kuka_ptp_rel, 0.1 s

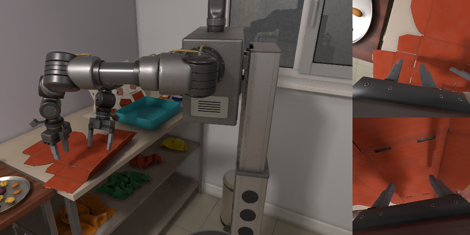R joints 68 15 -84 77 -62 -10 61, 553 -7 35, 5 42 -90, -99 11 0, 90. L joints 93 11 -121 67 -57 15 -38, 632 150 78, 4 -9 -100, -14 -99 8, 44. Torso joints 818. Base. Camera -32 982 649, 20 -89 -40, -98 -22 -1

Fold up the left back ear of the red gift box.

R: PTP_REL {A1 -0.52, A2 0.11, A3 -0.17, A4 0.26, A5 0.54, A6 -0.58, A7 -0.05}
L: PTP_REL {A1 -2.24, A2 -2.43, A3 -3.22, A4 -7.46, A5 1.46, A6 4.91, A7 -2.40}
SET_torso({t1 0.9})
